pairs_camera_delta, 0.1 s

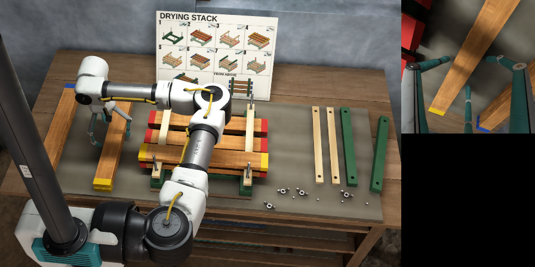R -304 -2 1559, 2 59 81, -99 -7 7, 102, tips 0 -58 200, 49 29 199, -49 29 199. Base. Camera 1302, -1 -59 -81

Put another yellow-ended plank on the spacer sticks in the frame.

position x=+0 y=+5 z=+7 rotation rx=+0.1 ry=+0.0 rz=+0.0 grip=+1 thumb thumb_x=+0 thumb_y=+0 thumb_z=+0 index index_x=+0 index_y=+0 index_z=+0 middle middle_x=+0 middle_y=+0 middle_z=+0
